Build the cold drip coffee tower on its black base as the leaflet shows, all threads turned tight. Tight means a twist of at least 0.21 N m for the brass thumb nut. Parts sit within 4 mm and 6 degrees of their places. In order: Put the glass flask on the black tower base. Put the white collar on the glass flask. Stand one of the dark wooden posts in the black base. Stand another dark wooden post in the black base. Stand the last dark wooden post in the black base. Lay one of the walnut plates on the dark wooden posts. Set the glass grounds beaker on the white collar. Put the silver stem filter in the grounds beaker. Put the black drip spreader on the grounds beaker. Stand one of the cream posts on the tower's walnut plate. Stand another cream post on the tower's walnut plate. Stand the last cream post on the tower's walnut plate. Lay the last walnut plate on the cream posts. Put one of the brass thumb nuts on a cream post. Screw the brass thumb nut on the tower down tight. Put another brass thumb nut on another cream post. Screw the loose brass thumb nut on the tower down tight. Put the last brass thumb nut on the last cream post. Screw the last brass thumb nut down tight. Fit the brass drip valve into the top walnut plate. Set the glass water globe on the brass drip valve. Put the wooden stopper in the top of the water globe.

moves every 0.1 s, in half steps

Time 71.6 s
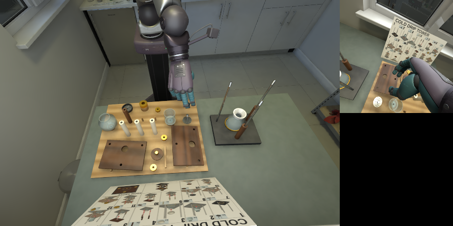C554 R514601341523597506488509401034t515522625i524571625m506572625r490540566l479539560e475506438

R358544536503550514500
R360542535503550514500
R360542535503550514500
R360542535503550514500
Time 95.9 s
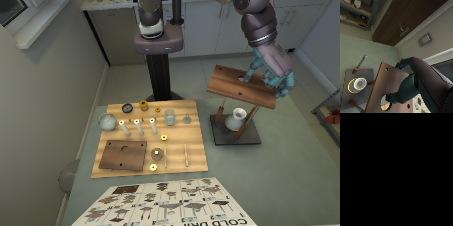C554 R566583334493600494583502444074t515503625i524590625m506593625r490543556l478542551e486523416

R573486540506450497500
R568490537504454499500
R562498534503458497500
R545516526503468497500
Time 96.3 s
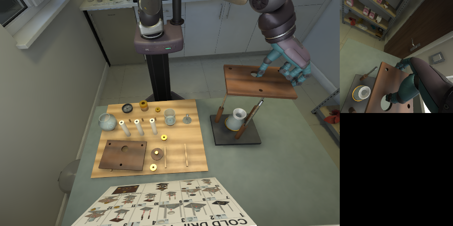C554 R578581340496600495595502468074t515503625i524590625m507593625r490543556l478542551e490529411

R531534520503478497500
R514544511501488499500
R506540509
R500528506
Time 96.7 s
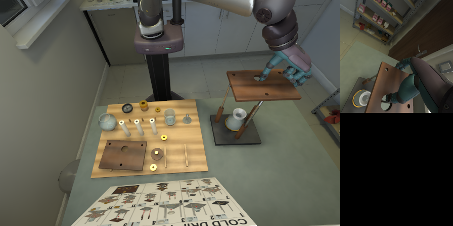C554 R582588342497600496597502478074t515503625i524590625m507593625r490543556l478542551e491533408

hold
hold
hold
hold
R496504501
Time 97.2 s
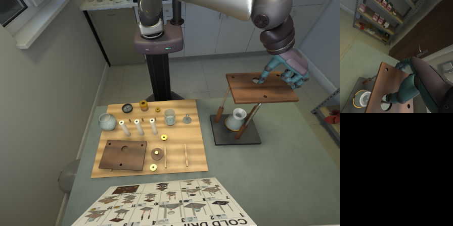C554 R582590342497600496597501478074t515503625i524590625m507593625r490543556l478542551e491533408

R496510501497502500500
R496516501
R497518500
R499520501
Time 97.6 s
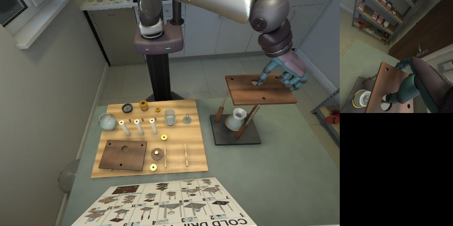C554 R582592342498600495597501477074t515503625i524590625m507593625r490543556l478542551e491533408

R497522503
R497522503t502537495
R497522503
R497522503
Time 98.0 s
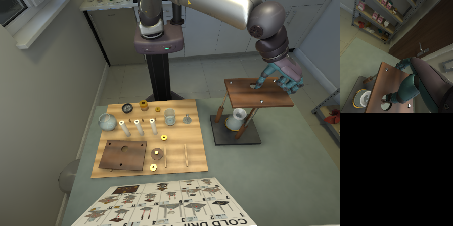C554 R582596342498600494597501477074t515503625i524590625m507593625r490543556l478542551e490534407

R497520503
hold
R497506503
hold
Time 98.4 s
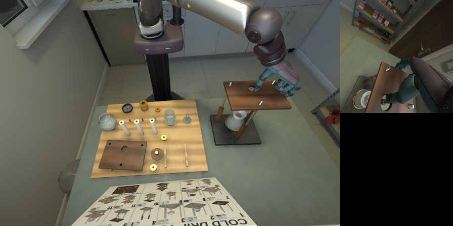C554 R582599342498600494597501477074t515503625i524590625m507594625r490543556l478542551e490534407

hold
hold
hold
R497518503
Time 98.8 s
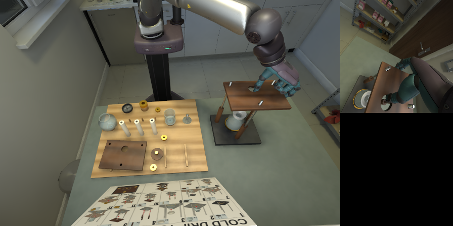C554 R582599342498600494597501477074t515503625i524590625m507593625r490543556l478542551e490535407

R497538503
R497562503
R499574501
R499580501e496534479
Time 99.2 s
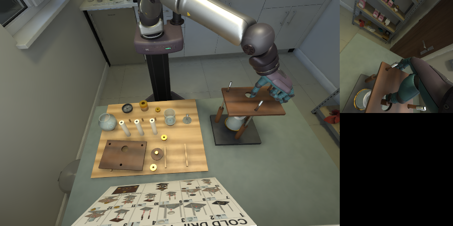C554 R582609342498600495597501477074t515503625i524590625m507593625r490543556l478542551e490537405

R497582503e496538476
R497582503e499538476
R497582503e503536480
R497574503e506534483
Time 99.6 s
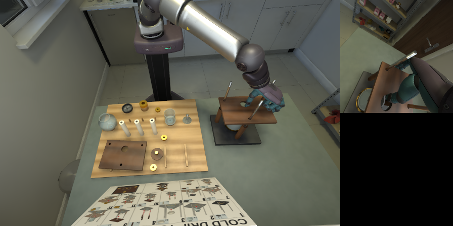C554 R582622342498600495597501477074t515503625i524590626m507593625r490543556l478542551e490542401

R497562503e506530486
R497546503e506524489
R499530501e504518493
R497516503e504512496
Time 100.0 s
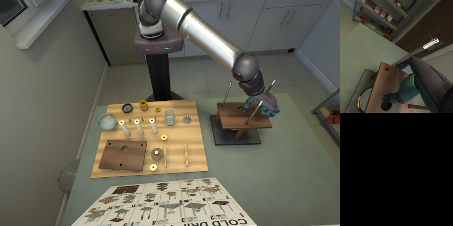C554 R582629342498600494597501477074t515503625i524590625m507594625r490543556l478542551e490546400

Re504506499
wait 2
R499498501
hold
Rt501519499i499490500m500491499
Rt499500500i500500501m500500501
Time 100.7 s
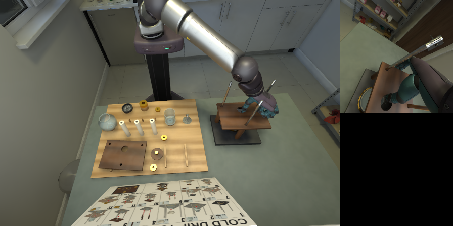C554 R582631342498600494597501477075t516502624i524590625m507594625r490543556l478542551e490547399

Rt500498500i500502500m500502500
Rt500497500i500504500m500504500
Rt500494500i500507499m500506499r500499502l500499501
Rt500495500i500506500m500504500r500500504l501498505
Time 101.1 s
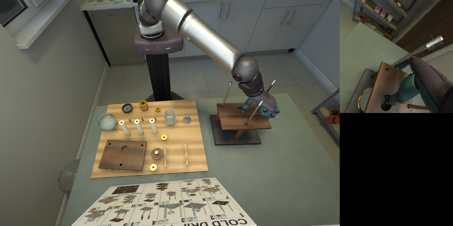C554 R582631342497600494597501477084t515498624i524595626m507598625r490543556l478541551e491547399

Rt500498500i500503500m500499500r500499504l500499504
Rr500497504l501498504
Rr500498504l501499504
R497496503r500499505l501500504
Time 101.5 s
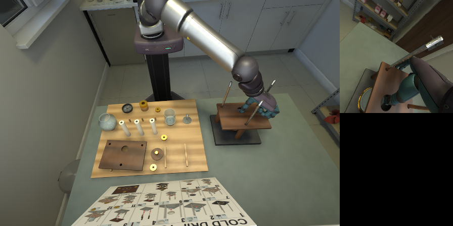C554 R582631342497600494597501477087t515496624i524598626m507598625r490540563l479539557e491547399

R497482503
R497460503
R497426503l500500501
R497394503
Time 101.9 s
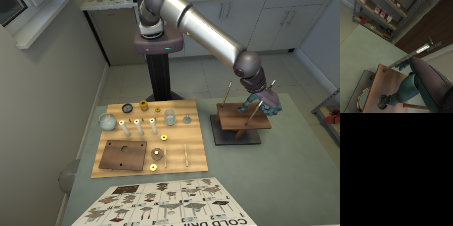C554 R582624342497600494597501477087t515496624i524598626m507597625r490540566l479539559e490545400

R494370503
R490358504501500499500
R477356506501502499500
R462358507
